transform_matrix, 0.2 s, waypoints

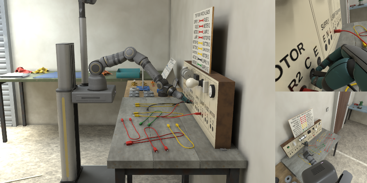R 672 -285 80, 84 -2 -54, -3 -100 0, 3, tips 11 28 104, 13 52 106, 4 34 54. Base. Camera 355 -1961 499, 0 98 -21, 100 0 0
matrix: 0.538 -0.031 0.843 0.672 -0.018 -1.000 -0.025 -0.285 0.843 -0.002 -0.538 0.080; gripper: 0.003; thumb: 0.011 0.028 0.104; index: 0.013 0.052 0.106; middle: 0.004 0.034 0.054
base: 0.000 0.000 0.000

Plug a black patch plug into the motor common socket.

matrix: 0.537 -0.031 0.843 0.663 -0.019 -1.000 -0.025 -0.285 0.843 -0.003 -0.538 0.079; gripper: 0.007; thumb: 0.011 0.026 0.104; index: 0.012 0.056 0.106
base: 0.000 0.001 0.000
